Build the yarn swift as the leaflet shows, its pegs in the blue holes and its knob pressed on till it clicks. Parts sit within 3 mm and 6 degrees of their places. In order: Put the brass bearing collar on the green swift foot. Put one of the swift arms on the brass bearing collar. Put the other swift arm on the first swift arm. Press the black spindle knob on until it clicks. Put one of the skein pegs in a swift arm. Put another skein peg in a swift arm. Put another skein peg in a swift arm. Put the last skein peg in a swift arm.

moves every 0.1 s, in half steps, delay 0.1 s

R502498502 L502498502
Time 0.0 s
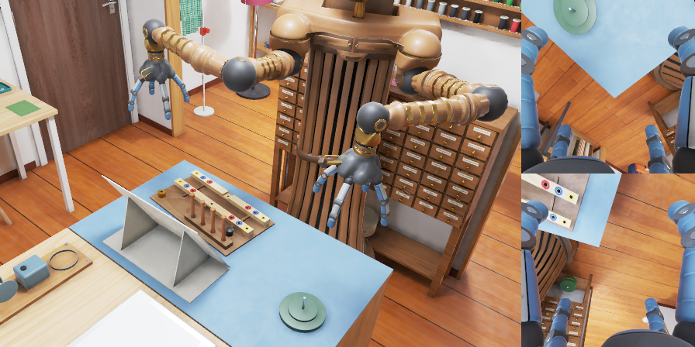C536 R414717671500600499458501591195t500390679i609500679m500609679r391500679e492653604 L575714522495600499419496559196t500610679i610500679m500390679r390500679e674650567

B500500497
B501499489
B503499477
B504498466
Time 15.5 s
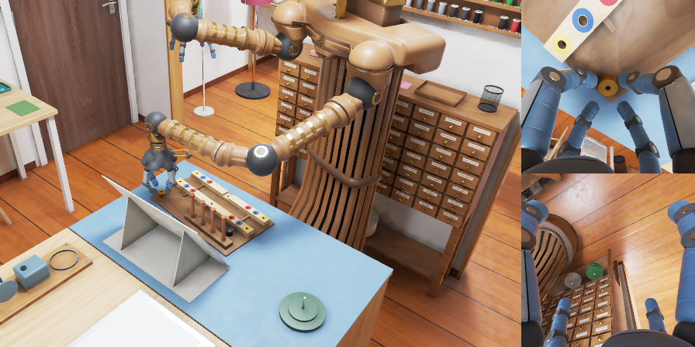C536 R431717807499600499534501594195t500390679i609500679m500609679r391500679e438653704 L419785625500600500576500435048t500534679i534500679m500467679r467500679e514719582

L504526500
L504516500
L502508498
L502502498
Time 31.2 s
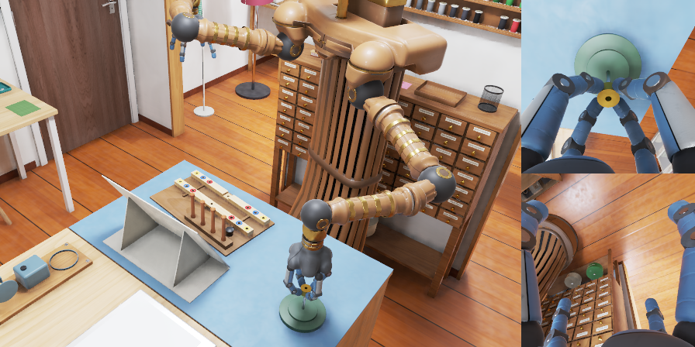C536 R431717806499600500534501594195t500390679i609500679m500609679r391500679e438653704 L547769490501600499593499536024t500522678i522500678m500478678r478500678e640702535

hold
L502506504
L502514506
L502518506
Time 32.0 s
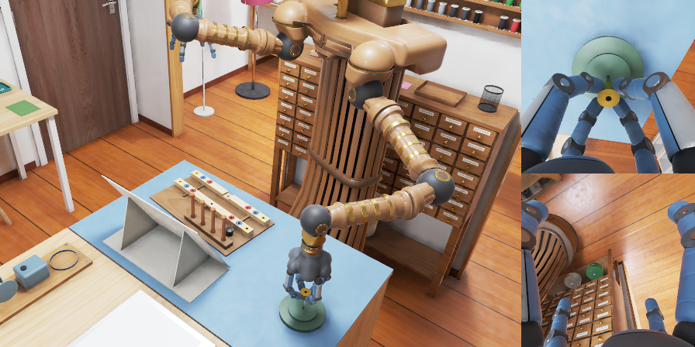C536 R431717806499600500534501594195t500390679i609500679m500609679r391500679e438653704 L547774490502600500593499536024t500522679i522500678m500478678r478500678e640705535

L500502502
L500502502
L500504502
L502514504
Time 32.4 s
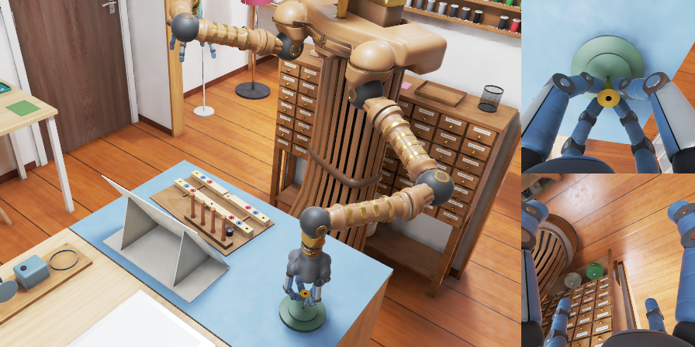C536 R431717806499600500534501594195t500390679i609500679m500609679r391500679e438653704 L547776489502600499593499536024t500522679i522500678m500478678r478500678e640706536

L502522504e494506498
L500530502
L500534502
L502530502
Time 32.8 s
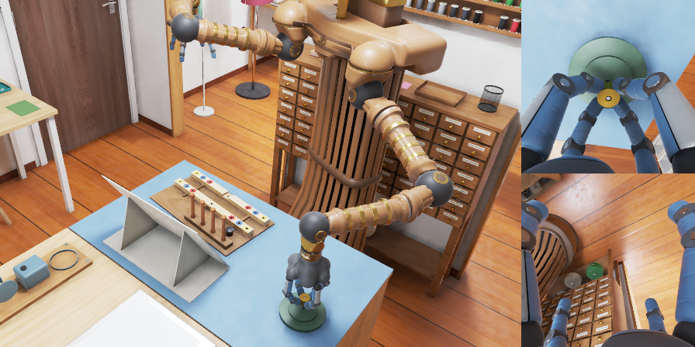C536 R431717806499600500534501594195t500390679i609500679m500609679r391500679e438653704 L547782490502600500593499536024t500522679i522500678m500478678r478500678e639709536

L502524502
L500516504
L500508504
L500502502
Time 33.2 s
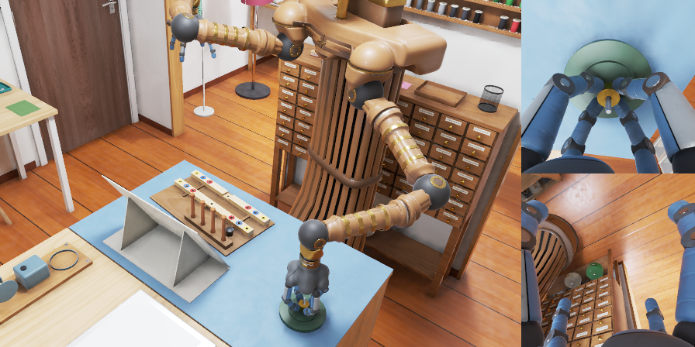C536 R431717806499600500534501594195t500390679i609500679m500609679r391500679e438653704 L547787490502600500593499536024t500522679i522500678m500478678r478500678e639711537

hold
hold
Lt499485492i479503488m501520489r521499488
Lt500495498i493501497m500507497r508500497
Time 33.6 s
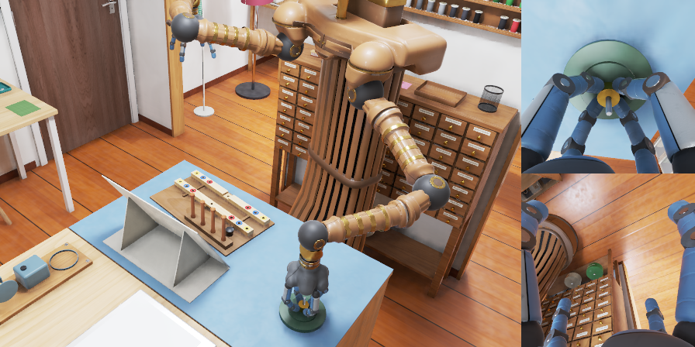C536 R431717806499600500534501594195t500390679i609500679m500609679r391500679e438653704 L547787489502600500593499536024t500522679i522500678m500478678r478500678e639711537

Lt500501500i501500500m500499500r499500500
Lt500501500i501500500
Lt500502499i501500499m500499499r499500499
Lt500502499i502500499m500498499r498500499
Lt500506500i506500500m500494500r495500500
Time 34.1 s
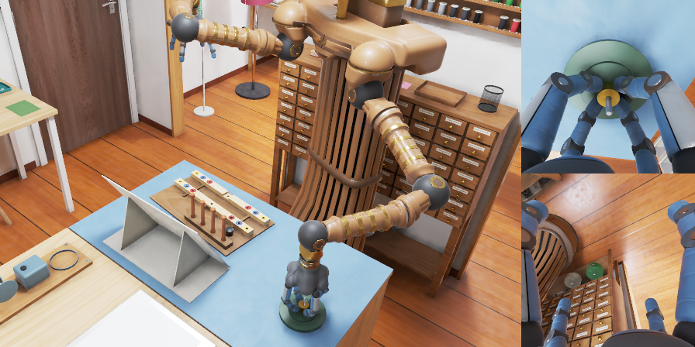C536 R431717806499600500534501594195t500390679i609500679m500609679r391500679e438653704 L547787489502600499593499536030t500525679i524500678m500476678r475500678e639711537

Lt500509500i511500500m500490500r490500500
Li508500501m500492501r492500501
hold
hold
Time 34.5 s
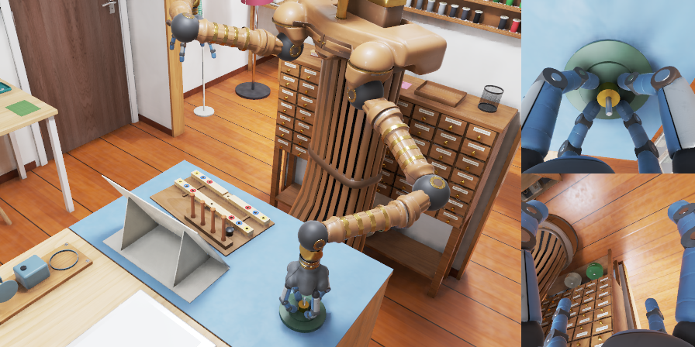C536 R431717806499600500534501594195t500390679i609500679m500609679r391500679e438653704 L547787489502600499593499536047t500534678i533500678m500468678r467500679e639711537

hold
L500476504t500506501i508500501m500493501r494500500
L500450504t500509500i513500500m500490500r491500500e497474492
L500430504i509500500e499462490
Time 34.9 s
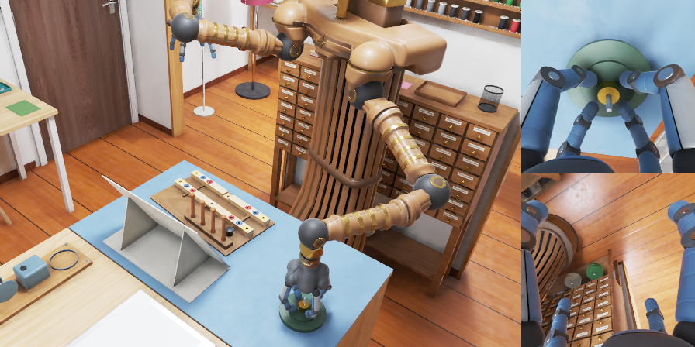C536 R431717806499600500534501594195t500390679i609500679m500609679r391500679e438653704 L547783490501600499593499536058t500539679i539500679m500462679r462500679e640709536

L497422512498500502500i504500500e503462492
L483438541493502509500t500501500
L469462572487506513500
L460480593483508517500e529522518
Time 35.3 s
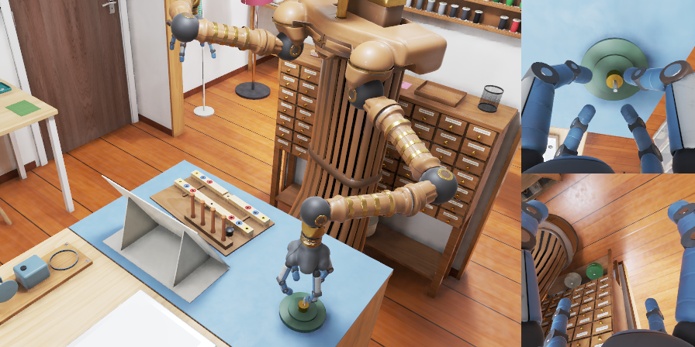C536 R431717806499600500534501594195t500390679i609500679m500609679r391500679e438653704 L543770498496600494594506534066t500543678i543500679m500457678r457500679e644705537

L457490599481508519500e525526518
L455494603481508521500e519532519
L455494603483508521500
L457494601483508519500
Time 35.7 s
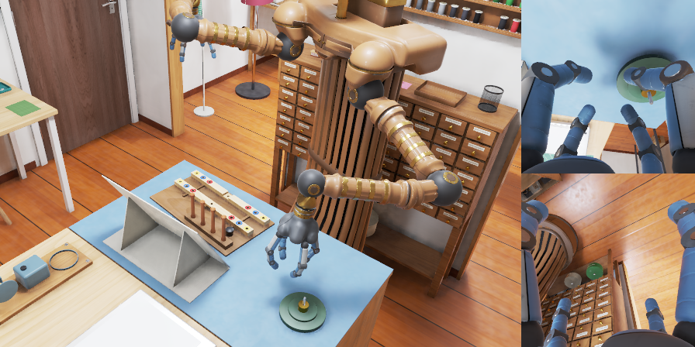C536 R431717806499600500534501594195t500390679i609500679m500609679r391500679e438653704 L533768519481596480593524527066t500543679i543500679m500457678r457500679e650712541

L455496601483508517500
L455498601485508513500e474532500
L455496601487508511500e459526491
L455496599491508509500e445528488
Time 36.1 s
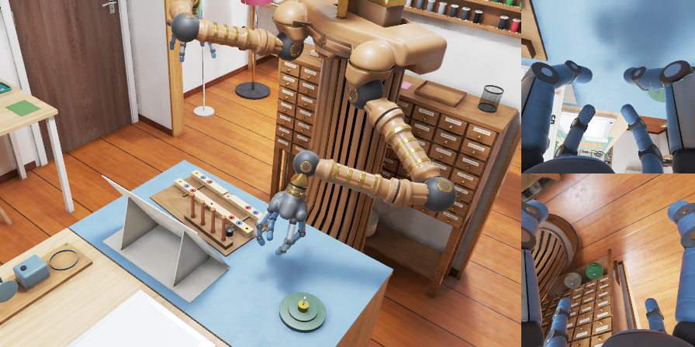C536 R431717806499600500534501594195t500390679i609500679m500609679r391500679e438653704 L522767540469590470591537517066t500543679i543500679m500457678r457500679e645719542

L455500599494508504500e428524481
L455500599496506500500e410518476
L453500600498506498500e392520477
L453500598502508494500e382516480
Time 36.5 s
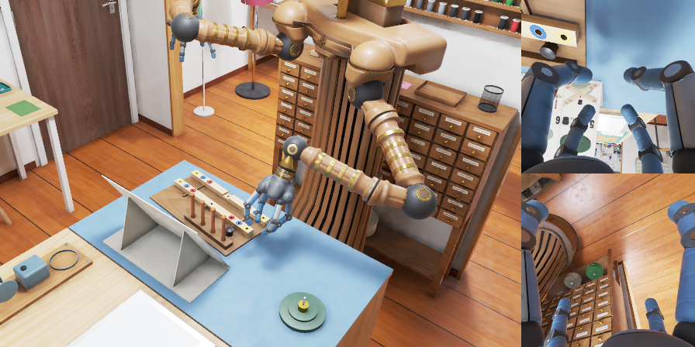C536 R431717806499600500534501594195t500390679i609500679m500609679r391500679e438653704 L512767562466589468591539512066t500543679i543500679m500457678r457500679e627724538

L455500597505508490500e372506481
L453500598509508487500e362468474
L453502598511508485500e356430470
L453502596513508483500e354420480
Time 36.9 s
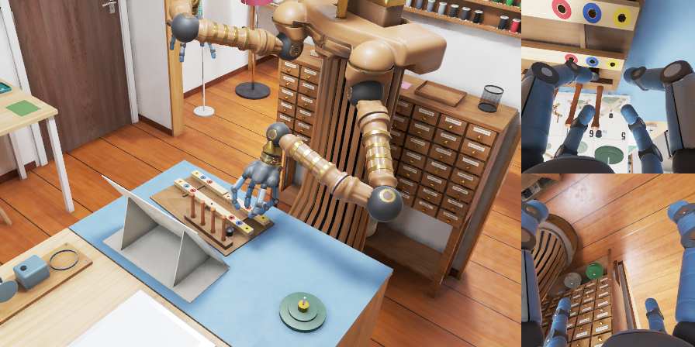C536 R431717806499600500534501594195t500390679i609500679m500609679r391500679e438653704 L502768583473593474595530508066t500543679i543500679m500457678r457500679e597718533

L453504596517506481500e361442498
L453504596519508479500e373478517
L453502596521508479500e384506532
L454504593521508479500e390490534
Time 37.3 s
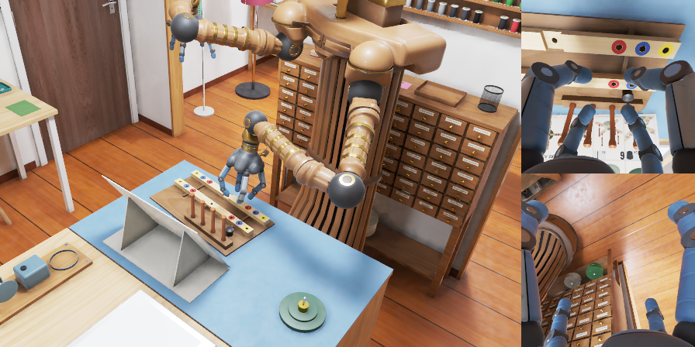C536 R431717807499600500534501594195t500390679i609500679m500609679r391500679e438653704 L492769605487598487599514506066t500543679i543500679m500457678r457500679e569711536

L456506589519508481500e398474533
L463514575515506485500e420490534
L472526558513504489500e448514530
L486534531e477524520
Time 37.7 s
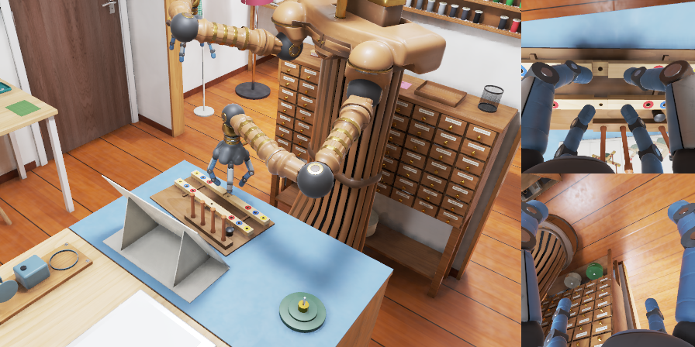C536 R431717807499600499534501594195t500390679i609500679m500609679r391500679e438653704 L484773622500600498600500502066t500543679i543500679m500457678r457500679e550709543

L499534508504502500500
L504522498
hold
hold
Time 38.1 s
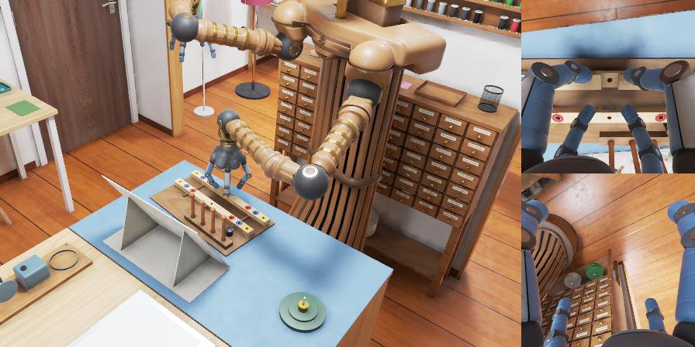C536 R431717807499600500534501594195t500390679i609500679m500609679r391500679e438653704 L483778623500600500600500501066t500543679i543500679m500457678r457500679e550712544

hold
hold
hold
L504500496
